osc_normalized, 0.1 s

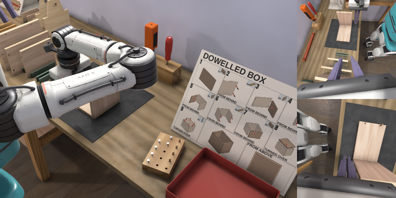R 373 -98 90, 1 2 -100, 99 -15 1, 4. L 451 271 280, 6 -43 -90, -99 -13 0, 34. Base. Camera -192 -743 812, 65 40 -65, 54 -84 1

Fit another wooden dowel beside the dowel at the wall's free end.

[0.057, 0.128, -0.015, -0.005, 0.005, 0.004, 1.00, 0.000, 0.000, 0.000, 0.000, 0.000, 0.000, 0.48, 0.000, 0.000, 0.000]
